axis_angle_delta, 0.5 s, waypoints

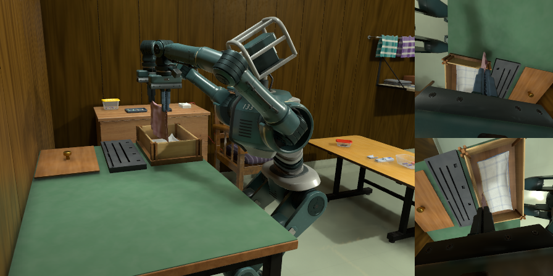R 419 -241 235, -1 1 -100, -100 0 1, 2. L 414 -25 235, 0 0 -100, 100 0 0, 2. Base. Camera 712 1172 458, -35 -90 -26, -93 36 2

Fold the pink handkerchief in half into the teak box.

right position: -0.1 -7.2 -0.2; rotation: -0.98 -0.18 -0.11 0.5; gripper: 0.4
left position: -0.1 -7.0 -0.2; rotation: -0.87 -0.39 -0.31 0.2; gripper: 0.5
base: 0.0 0.0 0.0
